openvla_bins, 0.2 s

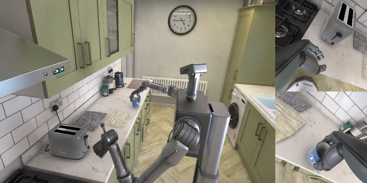R -29 115 1989, -2 93 37, -97 -10 22, 70, tips 18 10 148, 25 98 149, 5 98 149, -15 92 144, -33 94 130. L -224 370 1151, 16 29 94, 83 -56 3, 25, tips 18 -35 148, 25 -77 149, 5 -77 149, -15 -77 144, -33 -80 130. Camera 1828, 2 -93 -37

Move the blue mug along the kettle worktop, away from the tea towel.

132 115 141 129 150 136 123 128 128 128 128 128 128 128 128 128 128 128 128 128 128 128 128 128 128 128 128 128 55 128 128 128 128 128 128 128 128 128 128 128 128 128 128 128
